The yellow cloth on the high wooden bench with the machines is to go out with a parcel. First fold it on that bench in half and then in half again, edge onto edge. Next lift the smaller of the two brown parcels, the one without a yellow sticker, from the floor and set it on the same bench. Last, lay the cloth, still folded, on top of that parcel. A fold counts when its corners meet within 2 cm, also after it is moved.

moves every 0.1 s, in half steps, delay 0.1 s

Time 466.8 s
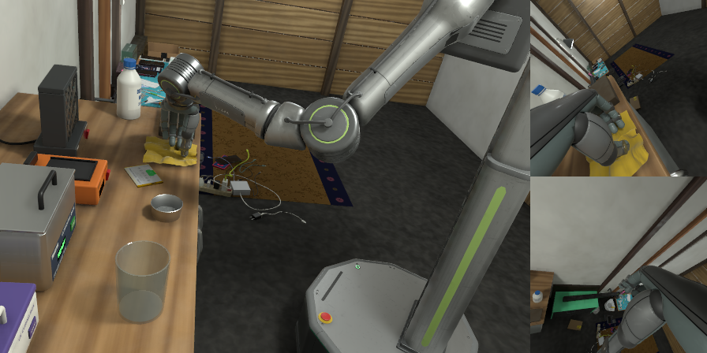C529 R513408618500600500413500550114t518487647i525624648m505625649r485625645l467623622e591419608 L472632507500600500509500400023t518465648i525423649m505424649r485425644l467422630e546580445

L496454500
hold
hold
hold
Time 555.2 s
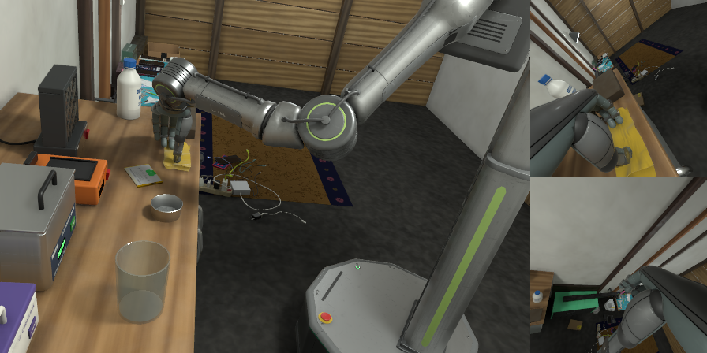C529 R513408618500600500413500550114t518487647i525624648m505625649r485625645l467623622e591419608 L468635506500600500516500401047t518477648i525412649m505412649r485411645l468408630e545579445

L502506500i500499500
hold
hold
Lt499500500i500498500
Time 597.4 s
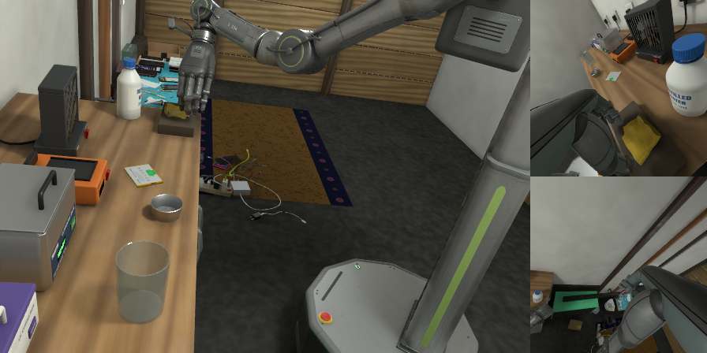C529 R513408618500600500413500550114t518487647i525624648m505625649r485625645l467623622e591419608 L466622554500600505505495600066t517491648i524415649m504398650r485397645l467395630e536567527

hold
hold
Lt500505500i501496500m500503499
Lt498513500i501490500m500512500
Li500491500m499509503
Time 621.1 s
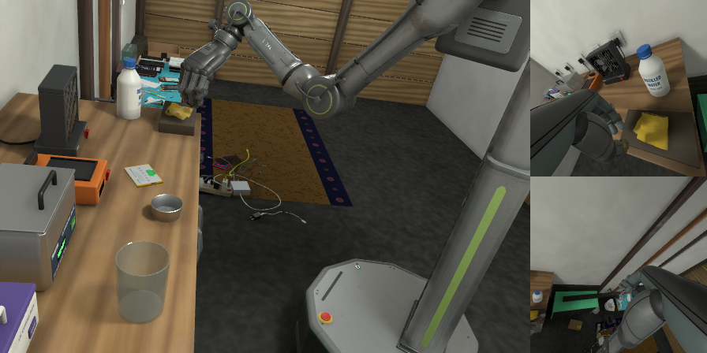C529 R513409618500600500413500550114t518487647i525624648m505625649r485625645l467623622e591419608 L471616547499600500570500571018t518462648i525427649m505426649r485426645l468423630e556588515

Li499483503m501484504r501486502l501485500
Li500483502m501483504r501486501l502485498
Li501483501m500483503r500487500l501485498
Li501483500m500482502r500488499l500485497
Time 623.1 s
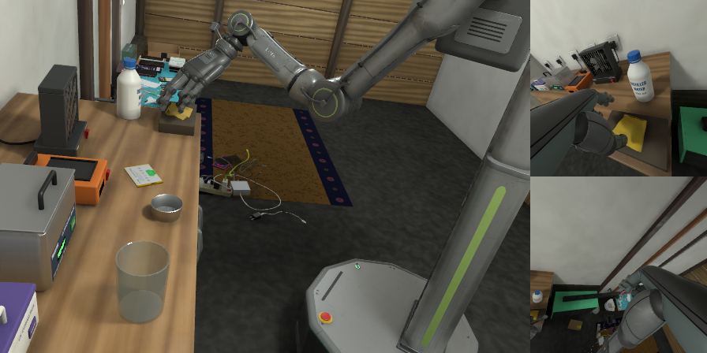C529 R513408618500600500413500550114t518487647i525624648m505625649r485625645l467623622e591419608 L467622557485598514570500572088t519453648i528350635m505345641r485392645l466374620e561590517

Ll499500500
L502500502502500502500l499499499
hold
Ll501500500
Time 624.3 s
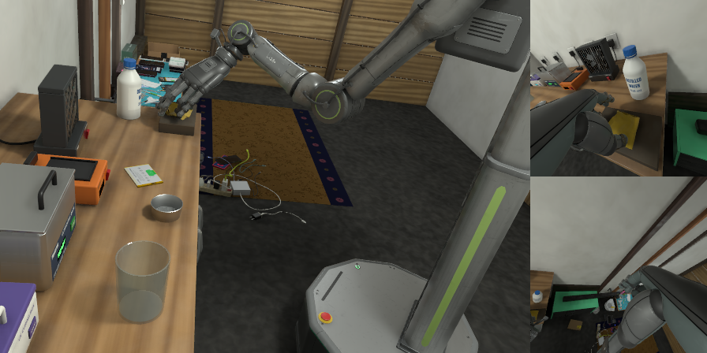C529 R513408618500600500413500550114t518487647i525624648m505625649r485625645l467623622e591419608 L466627559482597516569501572088t519453648i528350635m505345641r485392645l465374620e562590517

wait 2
L502498500
L500500500
L500502500
hold
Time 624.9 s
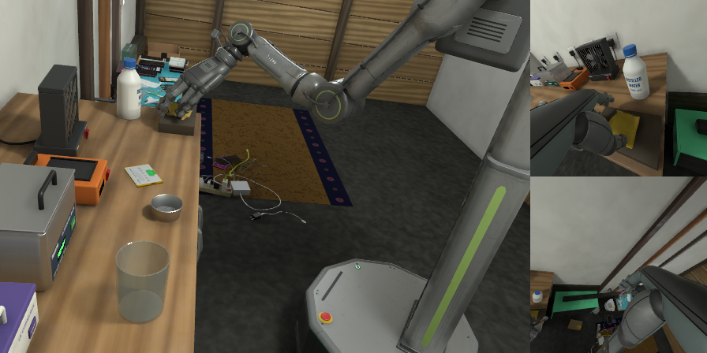C529 R513408618500600500413500550114t518487647i525624648m505625649r485625645l467623622e591419608 L466627559482597516569501572088t519453648i528350635m505345641r485392645l465376622e562590517

L502502500r500499499
Lr501498499
hold
hold
Lr499499500
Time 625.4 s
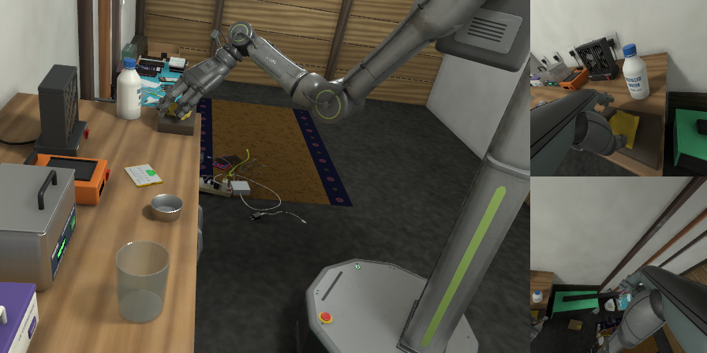C529 R513408618500600500413500550114t518487647i525624648m505625649r485625645l467623622e591419608 L466628559482597516569501572088t519453648i528350635m505345641r486391644l465376622e562590517

L502500500500500502500r499500501
L502500500496500504500r498500502
L504502502496500506500r498501502
hold
L502502500r499501500
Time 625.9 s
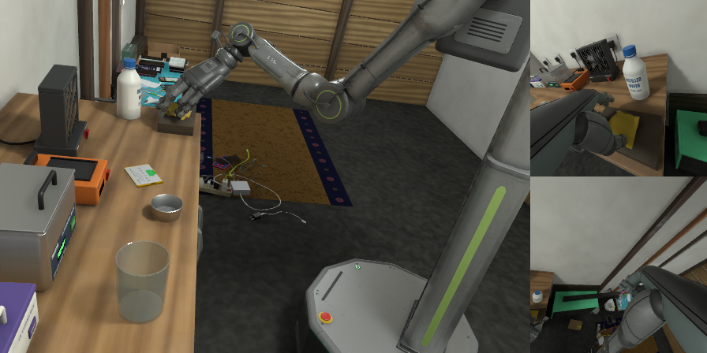C529 R513408618500600500413500550114t518487647i525624648m505625649r485625645l467623622e591419608 L466628559480597514569503572088t519453648i528350635m505345641r485391646l465376622e563590518

L502502500500500500500r500502499
Lr501502498
L502502500r501501498
hold
Lr500499500
Lr500499501
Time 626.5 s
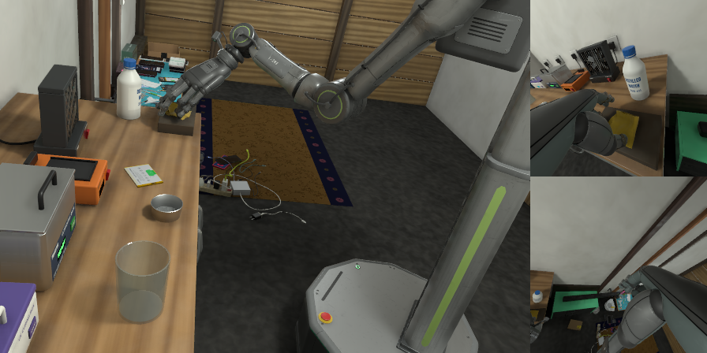C529 R513408618500600500413500550114t518487647i525624648m505625649r485625645l467623622e591419608 L466628560480597514569504572087t519453648i528350635m505345641r485392644l465376622e563590518

hold
Lr500505501
Lr500515500
Lr500517499
Lr499517498
Lr499515498
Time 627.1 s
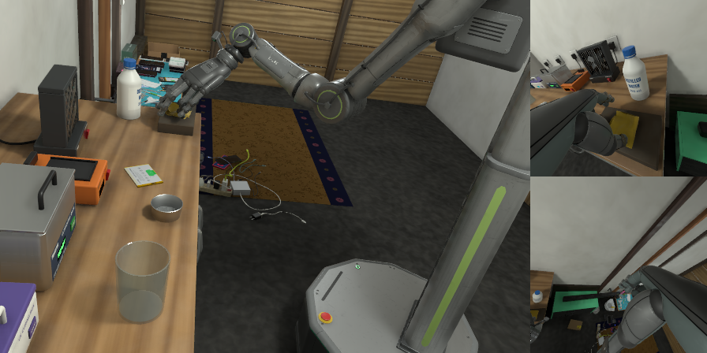C529 R513408618500600500413500550114t518487647i525624648m505625649r485625645l467623622e591419608 L466628559479597514569504572088t519453648i528350635m505345641r485406644l465376622e563590518

Lr500506500
Lr501497502
Lr501492502
Lr500492501
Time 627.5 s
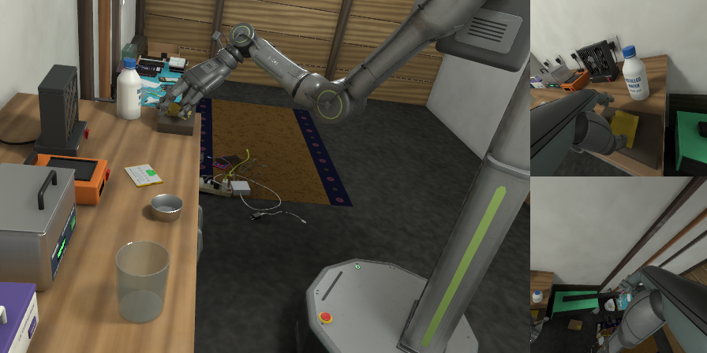C529 R513408618500600500413500550114t518487647i525624648m505625649r485625645l467623622e591419608 L466628560480597514569504572087t519453648i528350635m505345641r485414644l465376622e563590518

Lr500488501
Lr499486501
Lr499487501
Lr499494501
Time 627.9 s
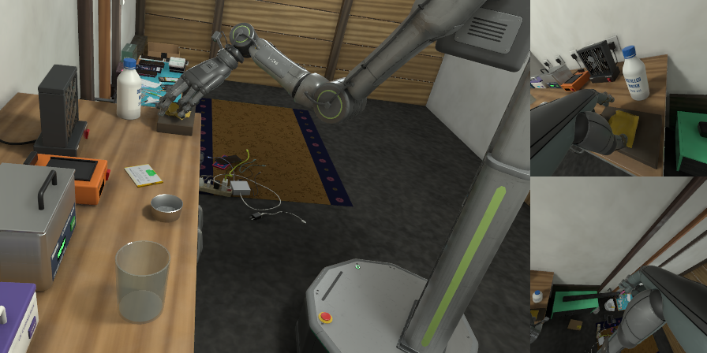C529 R513408618500600500413500550114t518487647i525624648m505625649r485625645l467623622e591419608 L466628560479597514569504572087t519453648i528350635m505345641r485401645l465376622e563590518

Lr499503501
Lr499506501
L502502500500500500500
L504502500496500502500
L504504502496500502500
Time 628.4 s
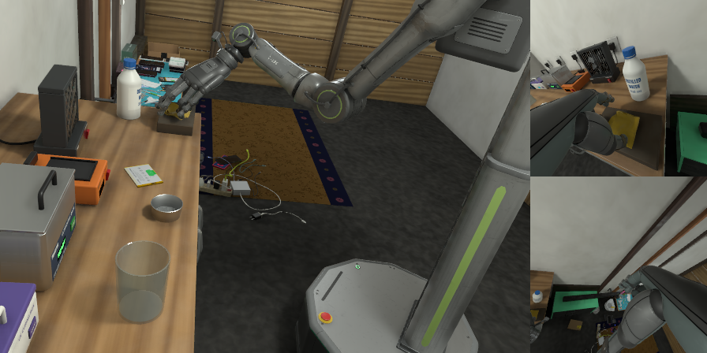C529 R513408618500600500413500550114t518487647i525624648m505625649r485625645l467623622e591419608 L466628559479597513569505572088t519453648i528350635m505345641r485402646l465376621e563590518

L504504502496500502500
L504502500
Lr500502500
Lr499502500
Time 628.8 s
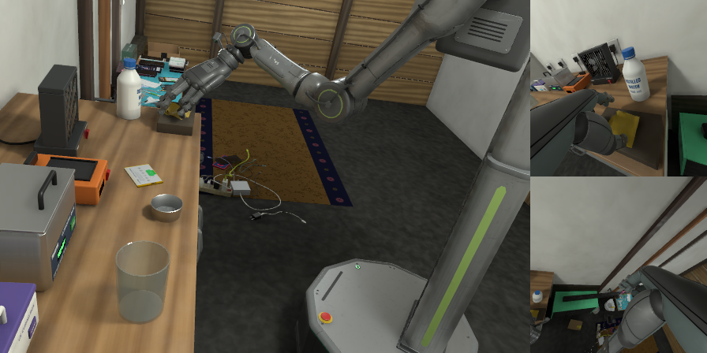C529 R513408618500600500413500550114t518487647i525624648m505625649r485625645l467623622e591419608 L466628559478597511569508572087t519452648i528350635m505345641r484404646l465376621e564590519

Lr499503500
hold
Lr500503501
Lr501501500
Lr502511498
hold
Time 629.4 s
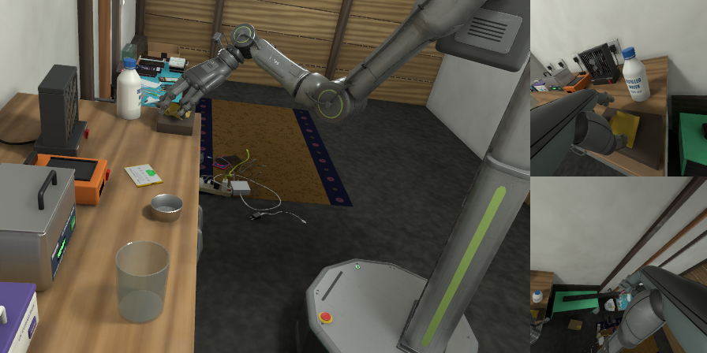C529 R513408618500600500413500550114t518487647i525624648m505625649r485625645l467623622e591419608 L466628559478597510569508572088t519453648i528350635m505345641r484406646l465375621e564590519

hold
L502502500r500502500
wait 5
L502494500
L502486500
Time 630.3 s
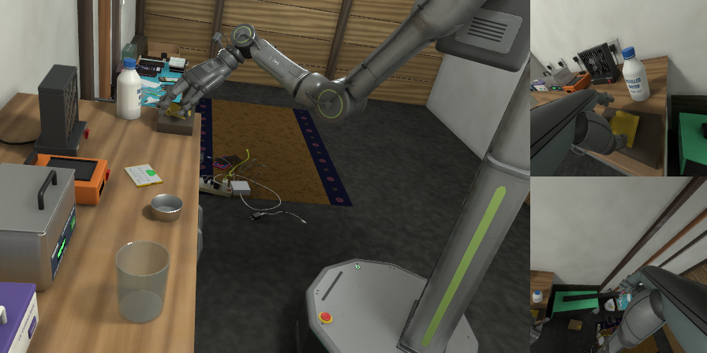C529 R513408618500600500413500550114t518487647i525624648m505625649r485625645l467623622e591419608 L466628560478597511569508572087t519452648i528350635m505345641r485416645l465375621e564590519

L502474500
L502466500
L502470500
hold
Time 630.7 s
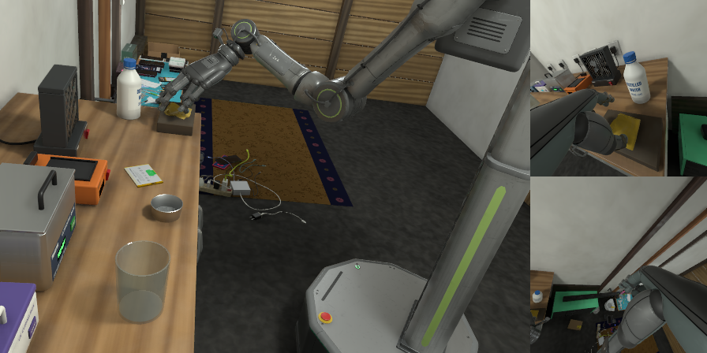C529 R513409618500600500413500550114t518487647i525624648m505625649r485625645l467623622e591419608 L466624560478597511569508572088t519453648i528350635m505345641r485416645l465375621e564590520

hold
hold
hold
L508484486498498496500t499506500i497532514m500533508r500502500l502504502
L513472472496496490500i497535514m500537508r500506500l502506503
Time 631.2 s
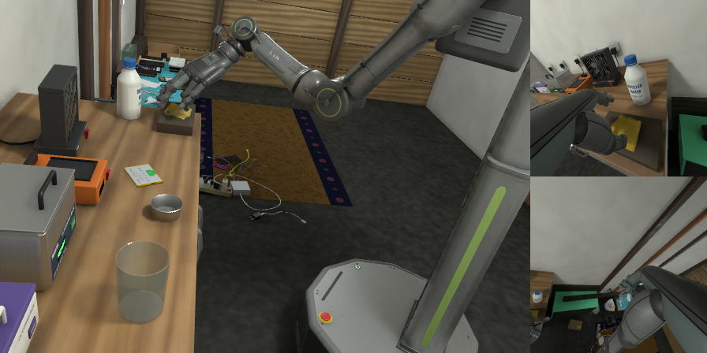C529 R513408618500600500413500550114t518487647i525624648m505625649r485625645l467623622e591419608 L466623560478597511569508572088t519453648i528350635m505345641r485416645l465375621e563590520

L517466460492494484500i498532510m500532505r500509500l501507504
L517470454489492476500i499516502m500515501r500510500l500505503
L515478452487490472500i500512500m500510500r500505500l500506502
L513482454487490470500i500511500m500510500r500504500l500508503
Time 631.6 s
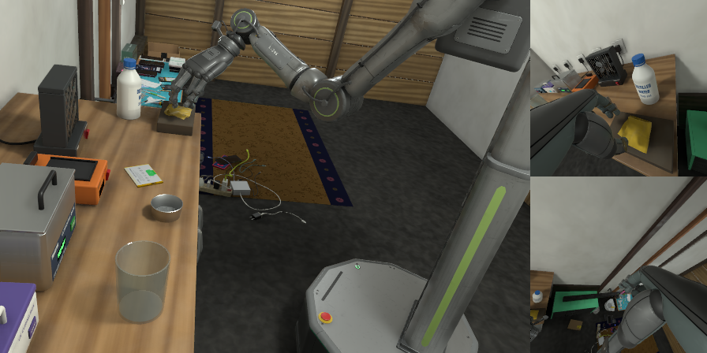C529 R513408618500600500413500550114t518487647i525624648m505625649r485625645l467623622e591419608 L468619554486599507567505574054t518459648i525389649m505384649r485425645l467385626e560589518

L511488468491492478500i500511500m500510500l500508502
L507492482494496488500i500510500m500510500l500506500
Li500510500m500511500l500506499
Li500510500m500511500l500506499
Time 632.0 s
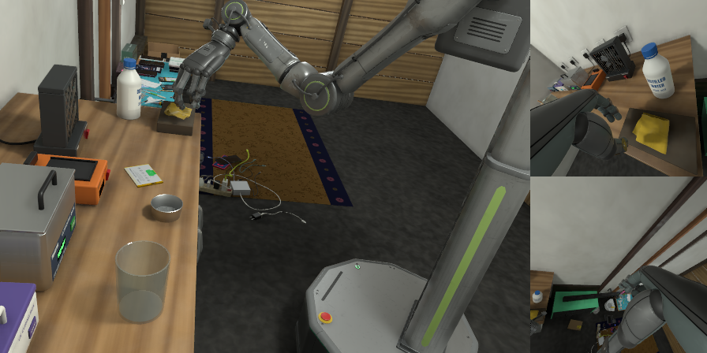C529 R513409618500600500413500550114t518487647i525624648m505625649r485625645l467623622e591419608 L470617547499600501564500577041t518459648i525403649m505397649r486429645l468398631e554586516

Li500511500m500511500l500507499
Li500511500m500511500l500509500
Lt500502500i500511500m500511500l500510500
Li500511500m500511500l500511500
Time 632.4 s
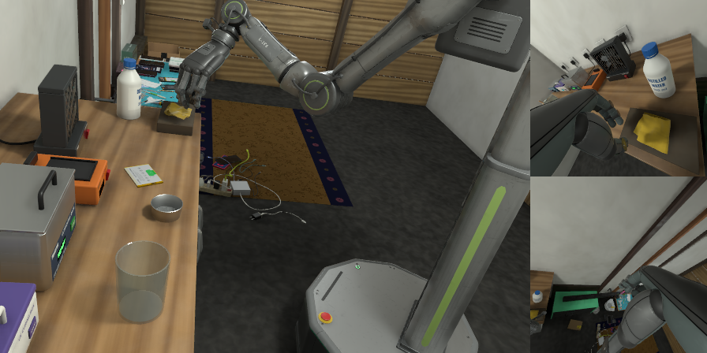C529 R513408618500600500413500550114t518487647i525624648m505625649r485625645l467623622e591419608 L471617547500600500564500577027t518459648i525416649m505411649r485429645l468408630e554586516

L502500500t500502500i500506500m500511500l500511500
Li500506500m500511500l500511500
Lt500501500m500506500l500505500
Lt500499500i500502500m500500499l500504500
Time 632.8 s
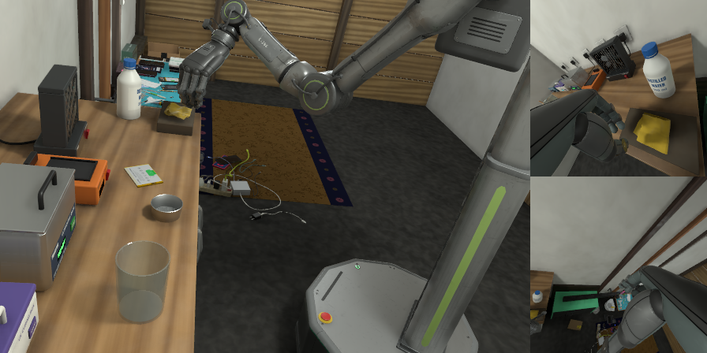C529 R513408618500600500413500550114t518487647i525624648m505625649r485625645l467623622e591419608 L470617547500600500564500577017t518461648i525427650m505425650r485429645l467422630e554586516

Lt501493498i500504499m500501499l500502500
Lt500499500i500501500m500502500
Lt500498499i500502499m499500500
Lt500496501i499492500m500491500r500491499l501486501
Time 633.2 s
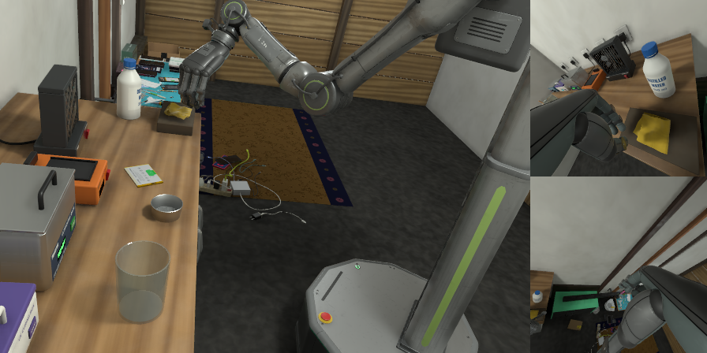C529 R513408618500600500413500550114t518487647i525624648m505625649r485625645l467623622e591419608 L470617547500600500564500577010t518457647i525431649m505428649r485429645l467426630e554586516

Li499490501m500490501r501491500l500485501
Li499483503m501483505r501490500l501485500
Li500483502m500483504r500488501l503484498
Li501483502m500483503r499488500l503484497
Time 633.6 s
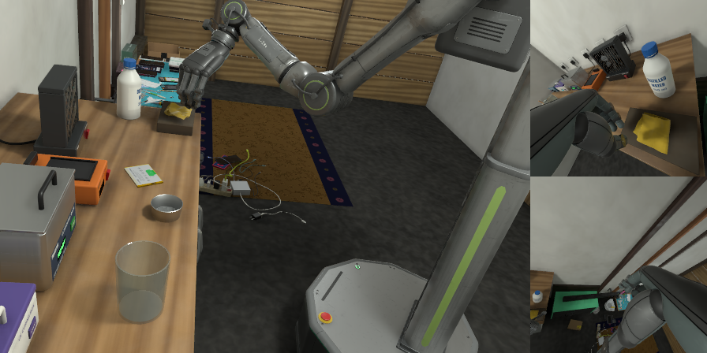C529 R513408618500600500413500550114t518487647i525624648m505625649r485625645l467623622e591419608 L470617547500600500564500577018t518454648i524420650m505417651r486420645l467411631e554586516

Li501483501m500482502r499488500l501485497
Li501483499m500482501r499492500l500489497
Li501483498m500482500l500492498
Li501483497m500482498l500494499
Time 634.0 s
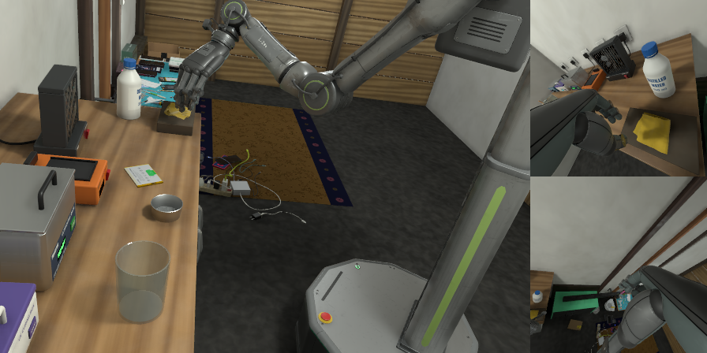C529 R513408618500600500413500550114t518487647i525624648m505625649r485625645l467623622e591419608 L470617547500600500564500577041t518453648i525397652m505393655r485405645l469392628e554586516

Li501483496m500482497r500499500l500496499
Li501483495m500482496l499495499
Li501483494m500482495l499494498
Li501484493m500482494l499494498
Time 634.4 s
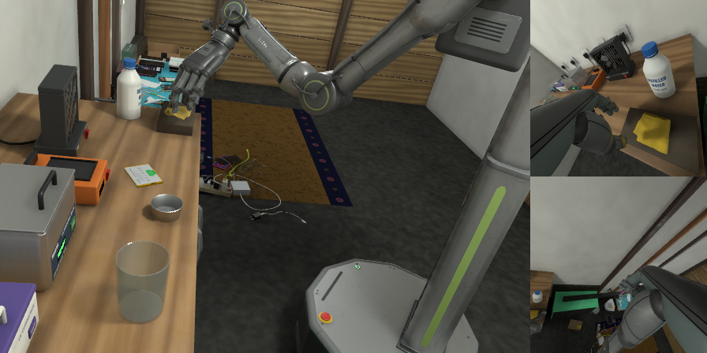C529 R513408618500600500413500550114t518487647i525624648m505625649r485625645l467623622e591419608 L470617547500600500564500577064t518453648i526374647m505369652r485403645l468385626e554586516

Li501488494m500484493l499494497
Lm500487493
Li501493496
Li501493496
